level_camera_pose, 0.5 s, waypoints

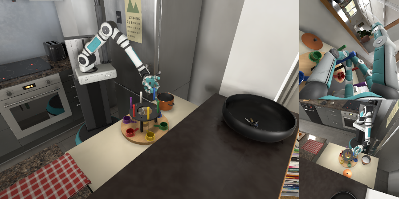R 28 548 944, 27 8 -96, -96 -1 -27, 8, tips 0 -14 146, 89 -29 146, 7 9 145, -6 9 146, -89 -29 145. Base. Camera 809, 0 55 83, 100 0 0
R507637486527508404404499473008t500500500i500500500m500500500r500500500l500500500 B500500500

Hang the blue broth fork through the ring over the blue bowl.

R507648486527508404404499473000t500523484m494483489r507478485
